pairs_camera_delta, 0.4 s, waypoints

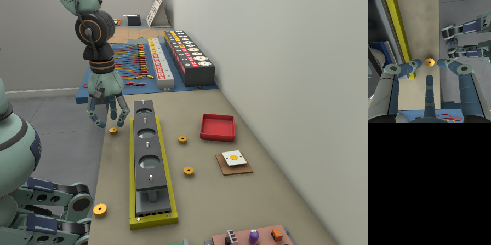R -208 -8 710, -1 85 52, -91 -22 35, 38, tips 0 -27 147, 24 14 147, -24 14 147. Base. Camera 414, 1 -85 -52

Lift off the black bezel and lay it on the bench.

position x=+23 y=-52 z=-56 rotation rx=-0.2 ry=+21.2 rz=+13.1 grip=+1 thumb thumb_x=+0 thumb_y=-5 thumb_z=-1 index index_x=+4 index_y=+2 index_z=-1 middle middle_x=-4 middle_y=+3 middle_z=-1 | base forward=+0 left=+0 turn_left=+0.0
